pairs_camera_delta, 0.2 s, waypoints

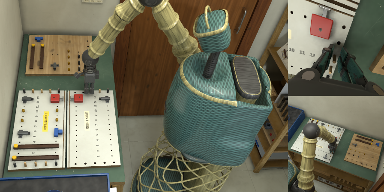R -303 -37 1958, -14 68 72, -13 -73 67, 23. Base. Camera 1472, 14 -68 -72

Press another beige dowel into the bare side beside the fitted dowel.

position x=+1 y=-8 z=-10 rotation rx=+0.0 ry=-0.1 rz=+0.1 | base forward=+0 left=+0 turn_left=+0.0
